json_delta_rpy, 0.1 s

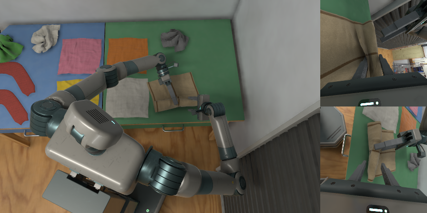R 535 -191 906, 24 50 -83, 80 38 47, 57. L 526 -104 861, -57 -69 -44, -43 -20 88, 41. Base. Camera -28 -256 2357, 31 14 -94, 42 -91 1

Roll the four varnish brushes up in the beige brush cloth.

{"right": {"position": {"x": 2.2, "y": 4.3, "z": -6.7}}, "left": {"grip": 0.29}}
